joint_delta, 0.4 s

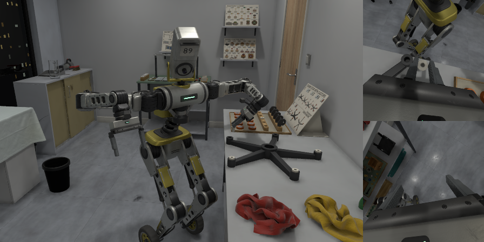R joints 81 112 -65 121 -83 81 11, 317 -470 183, 38 0 -93, 0 -100 0, 110. L joints 89 92 -97 126 -51 93 -101, 201 273 104, -50 -50 -71, -71 70 1, 27. Torso joints 314. Base. Camera 1245 -947 634, -75 59 -31, 62 79 0

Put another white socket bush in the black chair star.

L497487500498504495494474 B500500500
